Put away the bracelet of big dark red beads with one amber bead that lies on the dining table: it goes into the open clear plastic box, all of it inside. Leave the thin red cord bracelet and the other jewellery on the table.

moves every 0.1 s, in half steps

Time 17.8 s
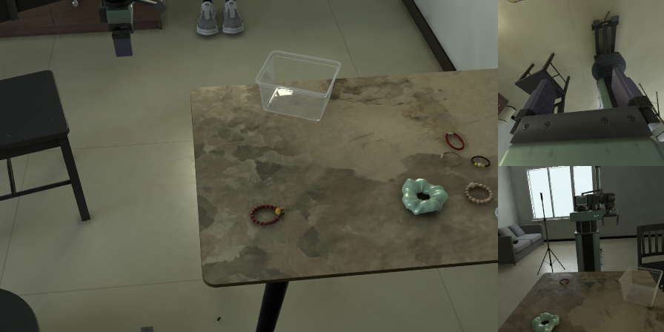C542 R427713594500600500511500401094e406664581

hold
B504500500
B514500500
B527500500
B540500500
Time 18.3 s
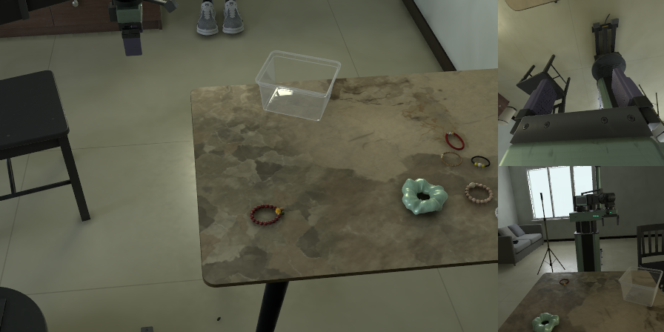C542 R435713595500600500511500401094e412664581

B550500500
B557500500
B560500500
B559500500
B556500501
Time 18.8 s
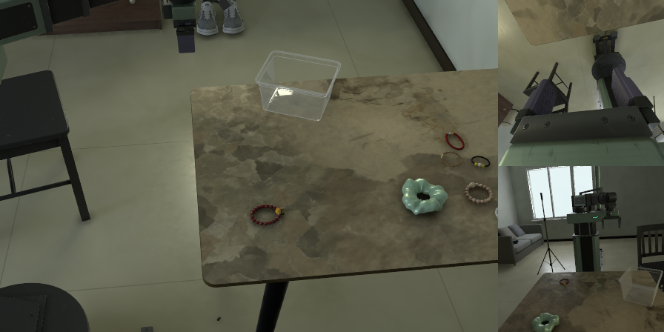C542 R467713599500600500511500401094e443664585

B550500501
B541500500
B529500500
B515500500
hold
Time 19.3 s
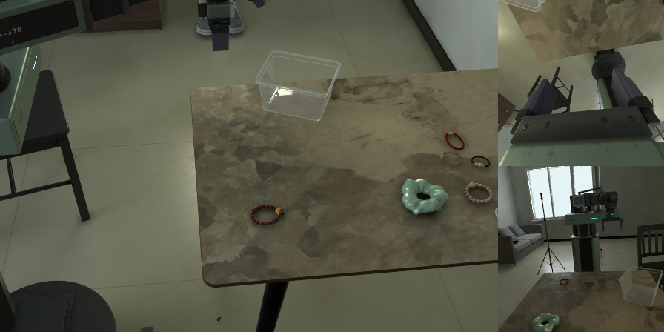C542 R484713601500600500511500401094e463664587

hold
hold
hold
hold
hold
R509500477
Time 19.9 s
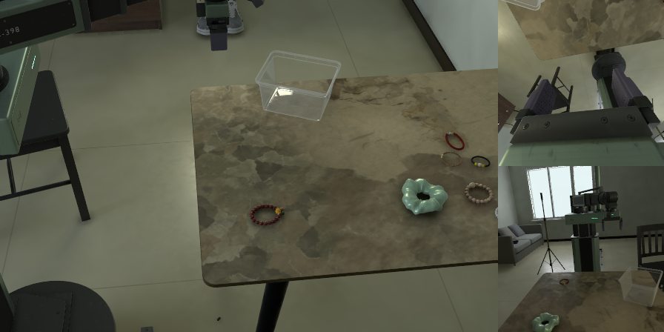C542 R483713601500600500511500401094e462664587

R519500450500498500500
R529500427500496500500
R535500412500496500500
R536500404500496500500
R536500402
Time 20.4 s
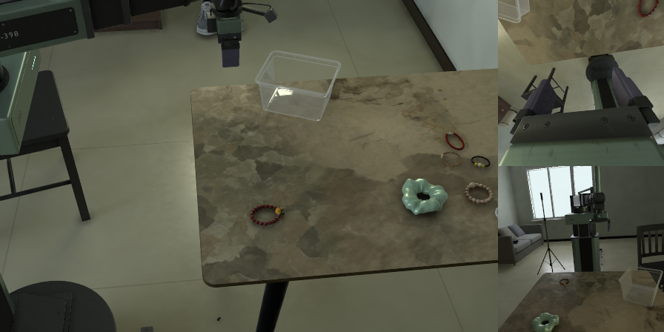C542 R491713580500600501514501401094e468664570

R538500402498496500500
R538500402498496500500
R538500402498496500500
R538500402
R538500404498496500500
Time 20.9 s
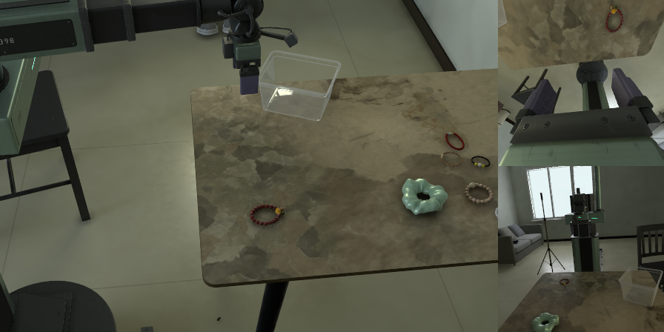C542 R502713553499600500518501402094e477664548

R538500404
R538500402500496498500
R538500404500496498500
R531500422498496500500
R522500443
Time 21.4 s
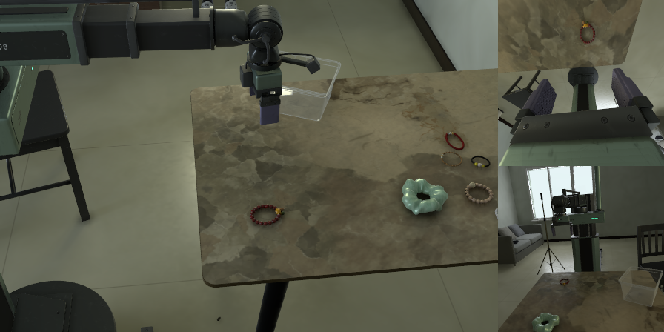C542 R511713528500600501521501402094e486664527

R512500469
hold
hold
hold
hold
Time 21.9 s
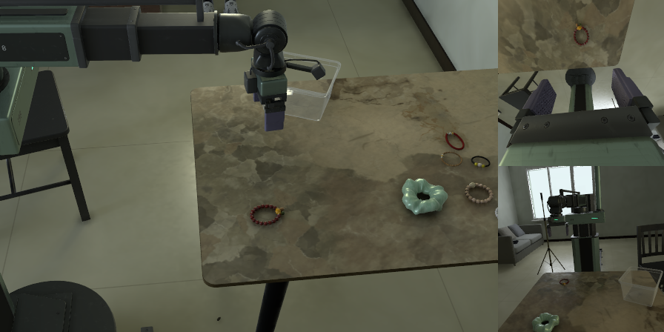C542 R513713524500600500522500402094e488664524

R500504500
R500512500e500512500
R500522500e500522500
R500530500e500530500
R500538500e500536500
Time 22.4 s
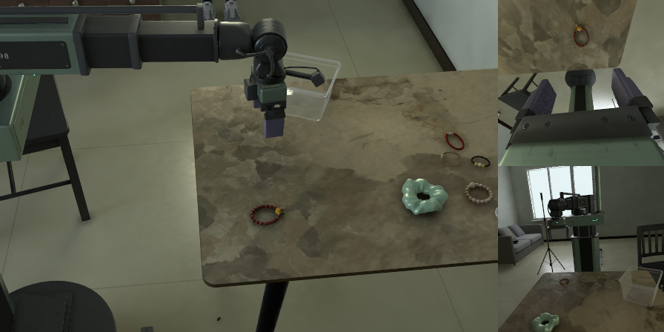C542 R513718524500600500522500402094e488668524

R500546500e500542500
R500552500e500544500
R500556500e500544500
R500556500e500542500
R500554500e500542500
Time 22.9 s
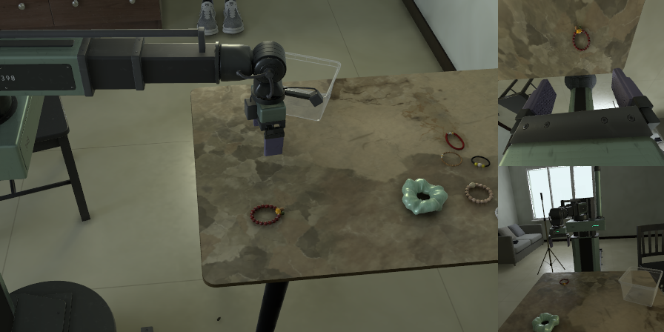C542 R513729524500600500522500402094e488681524

R500556500e500542500
R500556500e500542500
R500556500e500542500
R500556500e500542500
R500556500e500542500
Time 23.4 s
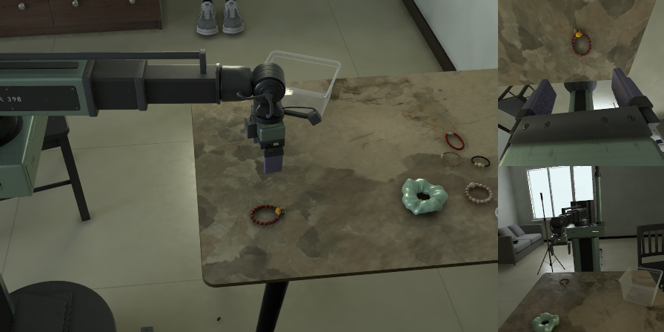C542 R513743524500600500522500402094e488693524

R502556500e500542500
R502556500e500542500
R500556500e500542500
R498554500e498542500
R500558500e500542500
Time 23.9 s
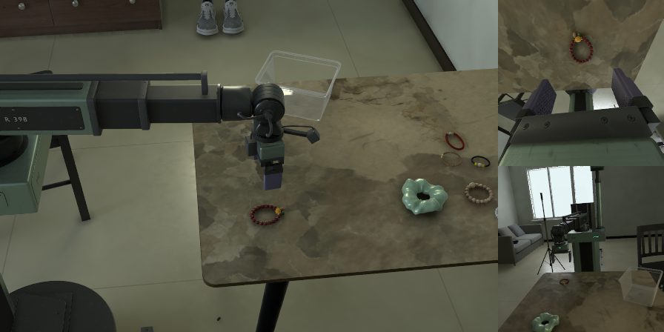C542 R513756524500600500522500402094e488706524

R500556500e500542500
R500558500e500542500
R500558500e500542500
R500556500e500542500
R500556500e500542500
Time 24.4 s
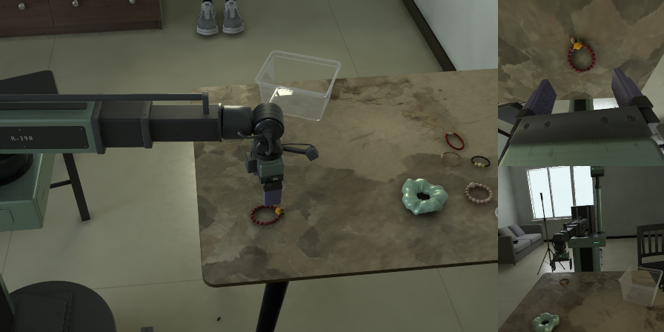C542 R513768524500600500522500402094e488718524

R500556500e500542500
R500556500e500542500
R500552500e500542500
R500546500e500542500
R500536500e500536500
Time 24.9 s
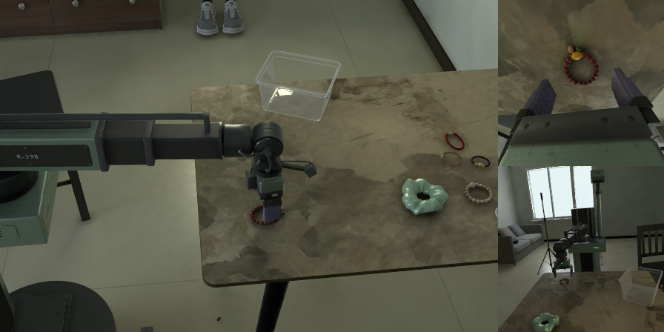C542 R513779524500600500522500402094e488731524

R500522500e500522500
R500510500e500510500
hold
hold
hold
R500504500
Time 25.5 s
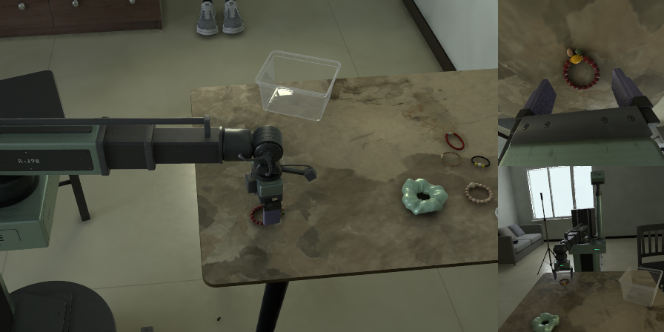C542 R513783524500600500522500402094e488734524

R500516500e500516500
R500530500e500530500
R500536500e500536500
R500528500e500528500
hold
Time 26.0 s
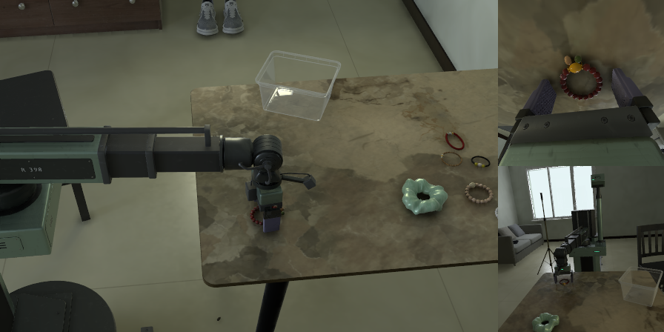C542 R513789524500600500522500402094e488741524

hold
R500498500500500500460
R500500500500500500460
R500500500500500500460
hold
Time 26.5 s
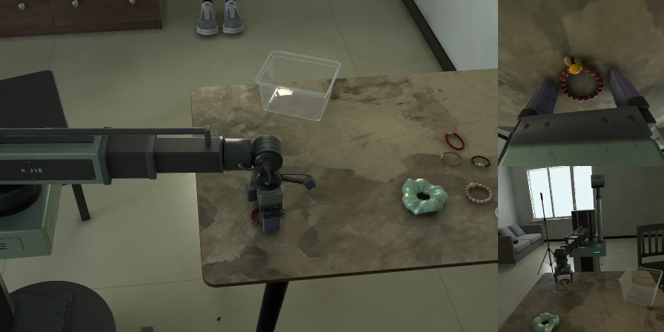C542 R513789524500600500522500402082e488741524

R500500500500500500460
R500500500500500500460
R500500500500500500490
R500500500500500500490
R500500500500500500490
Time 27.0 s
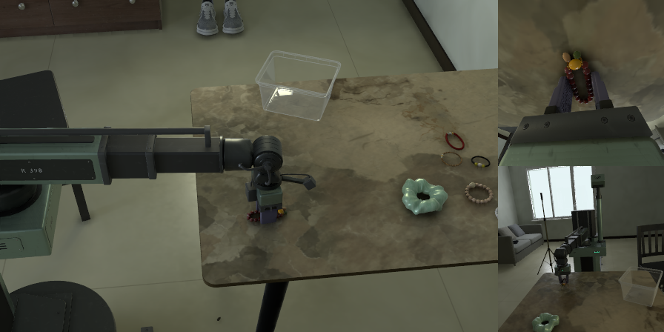C542 R513789524500600500522500402035e488741524

R500500500500500500490
R500500500500500500490
R500500500500500500490
hold
hold
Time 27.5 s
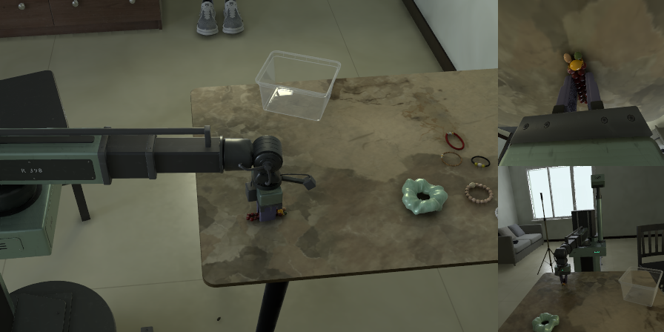C542 R513789524500600500522500402018e488741524

hold
hold
R500500500500500500495
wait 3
R500492500e500492500
R500480500e500480500
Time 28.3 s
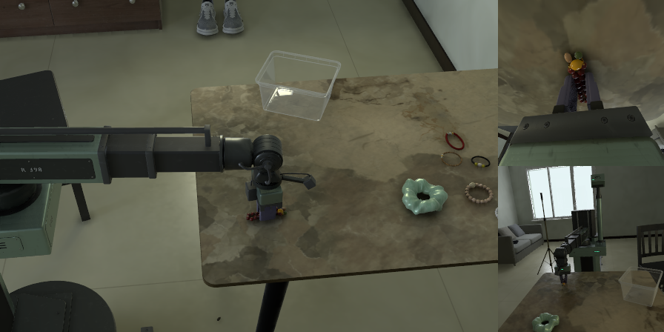C542 R513788524500600500522500402018e488740524

R500468500e500468500
R500456500e500462500
R500446500e500458500
R500442500e500456500
R500442500e500458500
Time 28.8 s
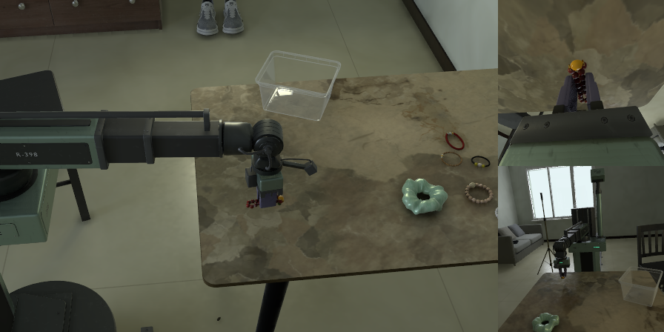C542 R513778524500600500522500402018e488729524

R500444500e500458500
R500444500e500458500
R500442500e500458500
R500442500e500458500
R500444500e500458500
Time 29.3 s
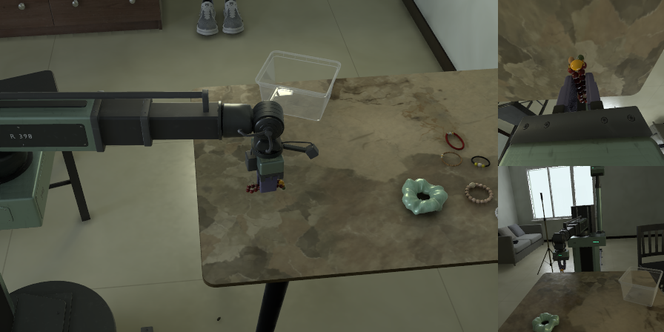C542 R513764524500600500522500402018e488717524

R500444500e500458500
R500444500e500458500
R500448500e500458500
R500458500e500458500
R500474500e500474500
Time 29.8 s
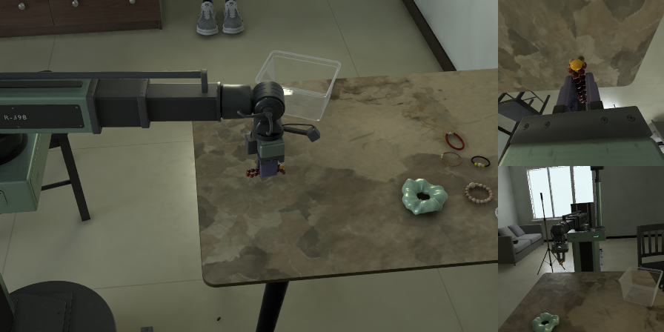C542 R513752524500600500522500402018e488704524

hold
hold
hold
hold
hold
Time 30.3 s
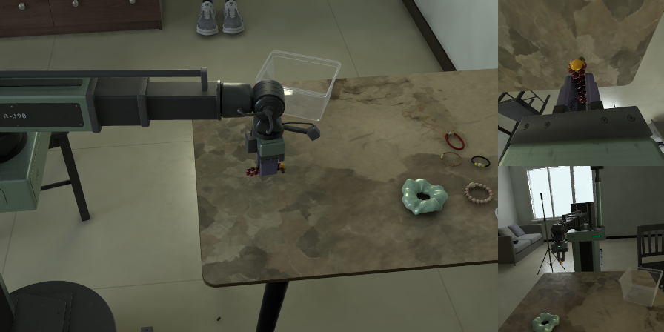C542 R513752524500600500522500402018e488704524

R506500525500506500500
R513500550500512500500
R522500574500516500500
R525500591500520500500
R526500599500522500500
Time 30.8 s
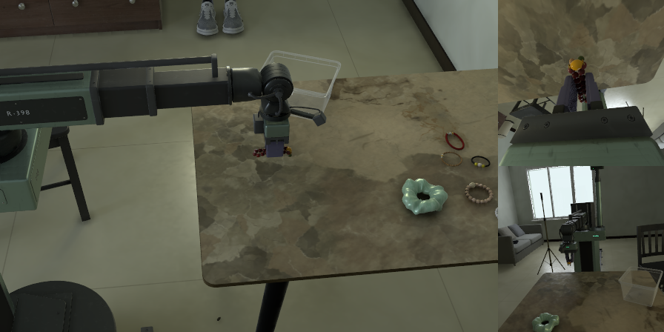C542 R518752542500600499508499400018e493704537

R526500599502524500500
R528500599502524500500
R528500601502522498500
R526500601500522498500
R526500599500522500500
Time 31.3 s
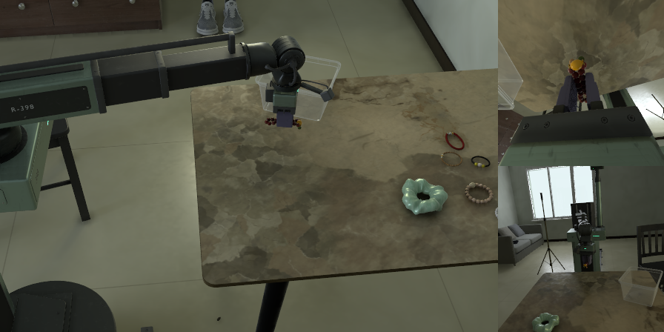C542 R525752570500600499485499401018e501704561

R528500599502522500500
R527500597502522500500
R527500597500524500500
R526500599500524500500
R528500599502522500500
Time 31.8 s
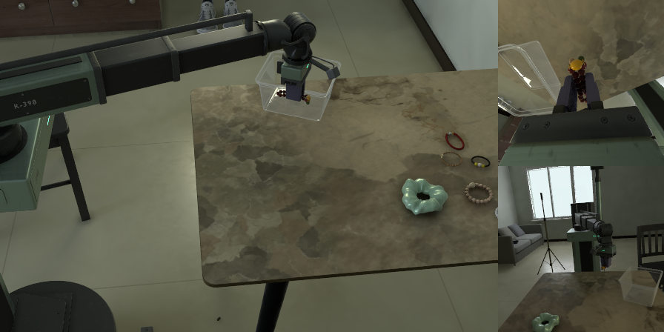C542 R532752595500600499466499406018e509704585

R527500597502522498500
R526500599500522498500
R527500597500522500500
R524500584502520500500
R520500570502516500500
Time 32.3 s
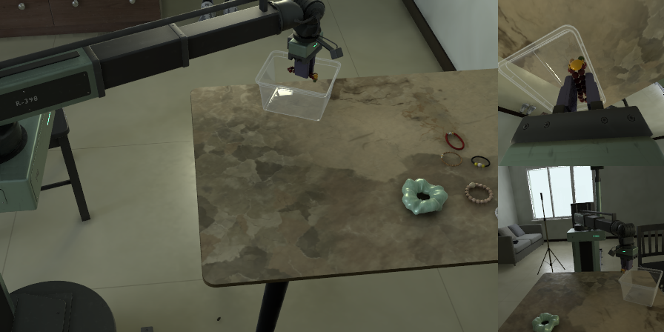C542 R540752623500600500446500416018e518704609

R517498563500514500500
R516500561500514500500
R515500553500512500500
R508500529
hold
